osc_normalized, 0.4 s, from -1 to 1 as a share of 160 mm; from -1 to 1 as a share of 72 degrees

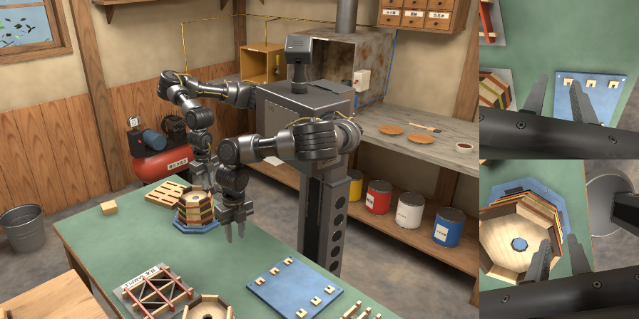R 407 -120 141, -8 -1 -100, -98 -16 9, 25. L 506 261 178, 0 0 -100, -100 0 0, 32. Base. Camera 973 1084 920, -46 -77 -45, -85 53 -3

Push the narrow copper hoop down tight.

[0.010, -0.024, 0.053, 0.000, -0.003, -0.049, 0.55, -0.001, -0.215, -0.016, 0.000, 0.000, -0.051, 0.41, 0.000, 0.000, 0.000]
